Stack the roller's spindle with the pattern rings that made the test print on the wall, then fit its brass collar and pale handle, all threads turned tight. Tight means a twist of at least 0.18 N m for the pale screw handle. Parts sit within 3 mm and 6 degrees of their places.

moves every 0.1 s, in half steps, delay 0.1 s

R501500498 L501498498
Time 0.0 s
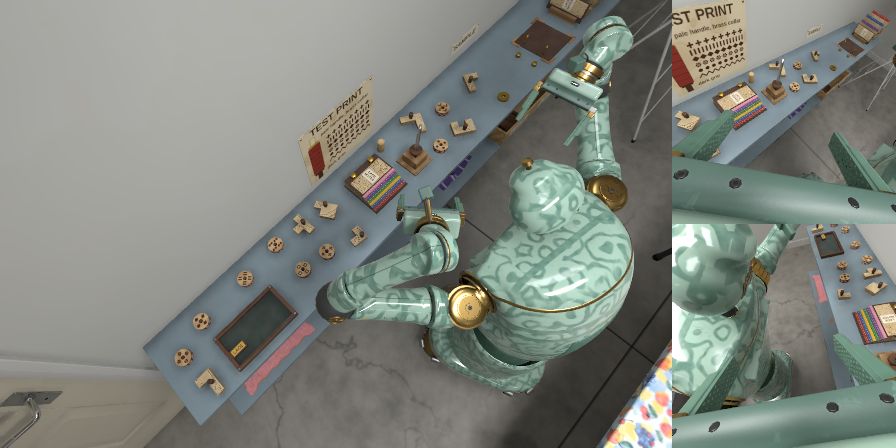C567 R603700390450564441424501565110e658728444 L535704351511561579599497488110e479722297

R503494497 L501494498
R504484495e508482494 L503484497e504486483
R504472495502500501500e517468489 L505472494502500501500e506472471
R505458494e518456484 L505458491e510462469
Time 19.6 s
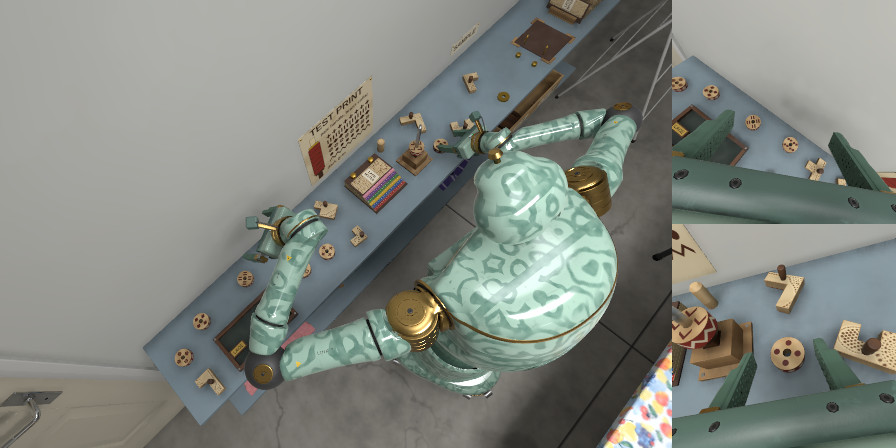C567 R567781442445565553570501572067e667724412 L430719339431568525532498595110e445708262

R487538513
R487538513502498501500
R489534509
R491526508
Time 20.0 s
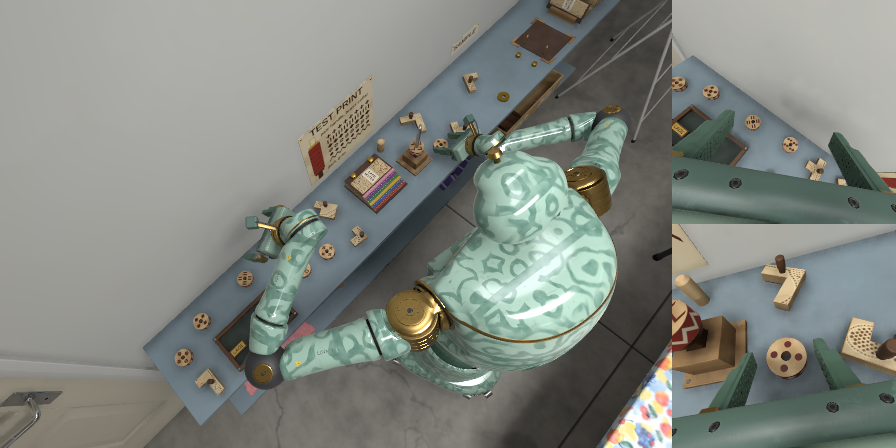C567 R564789445444564553569501572067e663729413 L430719339431568525532498595110e445708262

R496514505
hold
hold
hold
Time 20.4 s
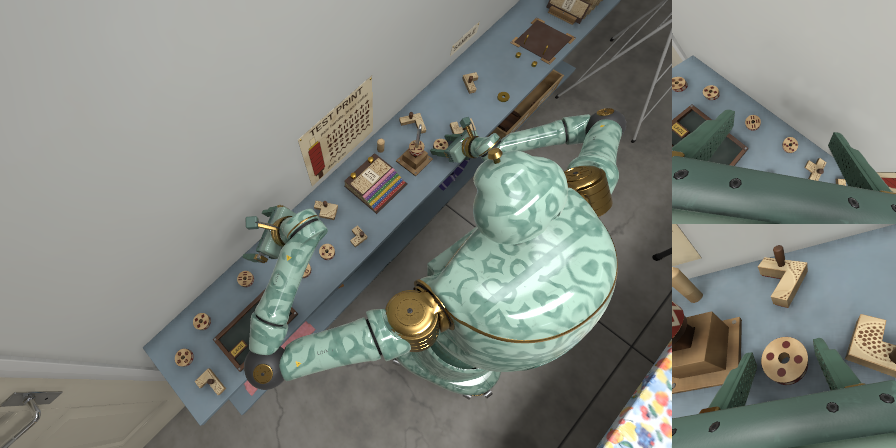C567 R563792446444564553569501572067e662731413 L430719339431568525532498595110e445708262

R500500500500500500475
hold
hold
hold
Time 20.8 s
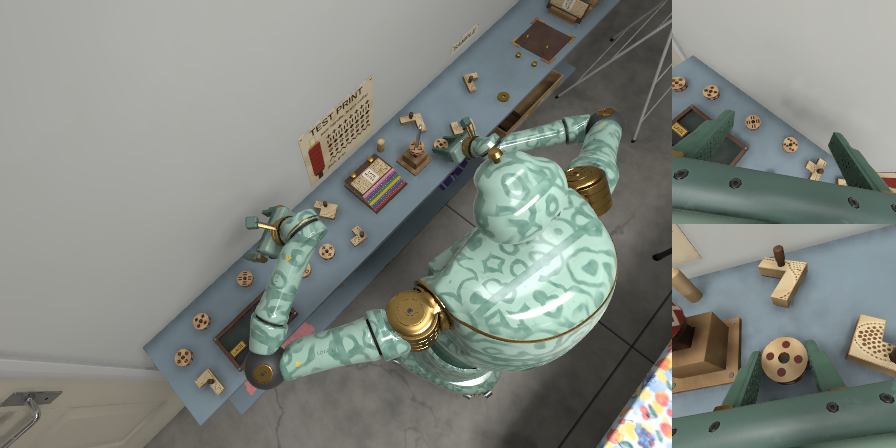C567 R563792446444564553569501572049e662731413 L430719339431568525532498595110e445708262

R501496498
R505482494500500500504
R509464489
R506438484500498500500
R500416482500494500500
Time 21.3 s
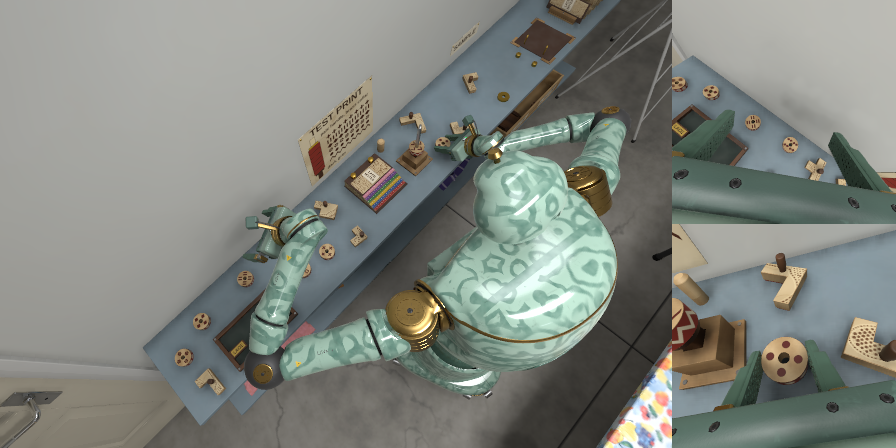C567 R564784444444564553569501573049e665727413 L430719339431568525532498595110e445708262

R490406484500490500500
R480402486500488500500
R475400487500488500500
R471402488500486500500e491464514
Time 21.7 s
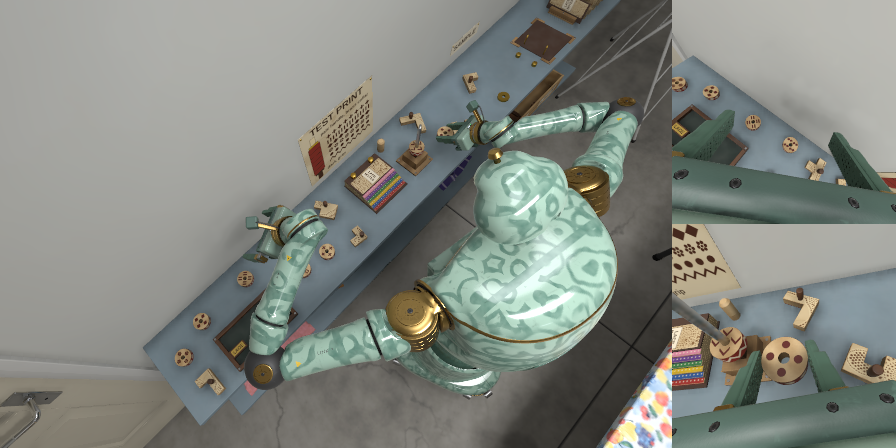C567 R560761440440564547562500579049e666719414 L430719339431568525532498595110e445708262

R468402489500486500500
R463402488500486500500
R456408484500486500500
R446418481499488502500
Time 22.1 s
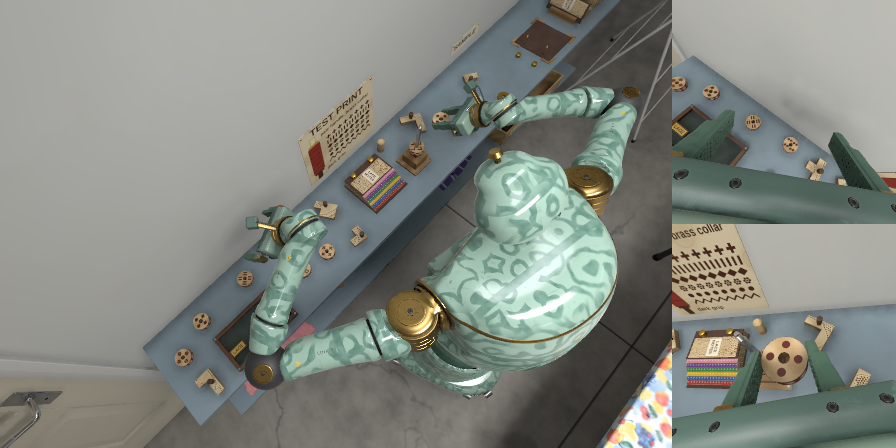C567 R551740437435564541553500585049e661712418 L430719339431568525532498595110e445708262

R434448476499490502500
R430482478500492500500
R453510484
R481522495502498501500
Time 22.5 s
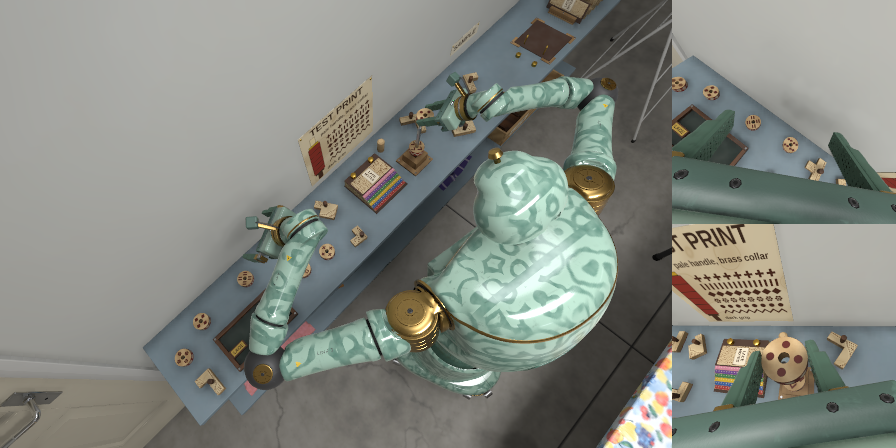C567 R540737433434565537549500587049e648713425 L430719339431568525532498595110e445708262

R498518499
hold
hold
hold
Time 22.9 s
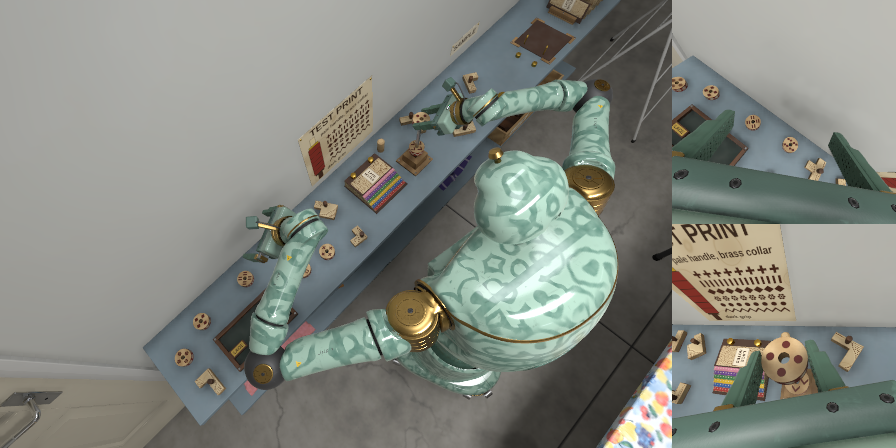C567 R539739433433564537548500588049e648714425 L430719339431568525532498595110e445708262

R501512498
R501524498
R501530498
R500532500
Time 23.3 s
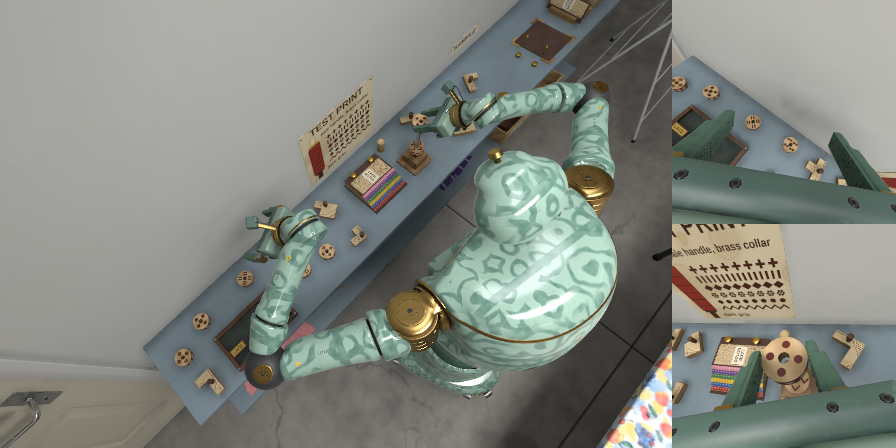C567 R539744433433564537548500588049e648716424 L430719339431568525532498595110e445708262

R500544500
R501556498
R501568498
R501574498
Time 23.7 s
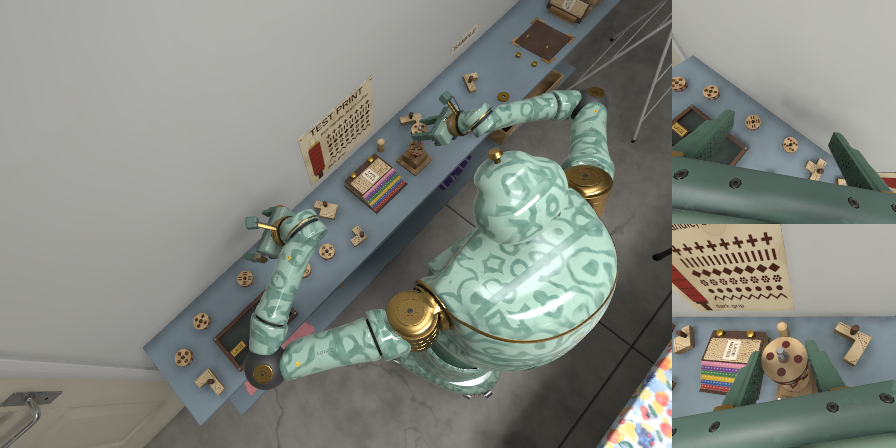C567 R539756433433564537548500587049e648722423 L430719339431568525532498595110e445708262

R501568498
R501558498
R501542498
R501524498
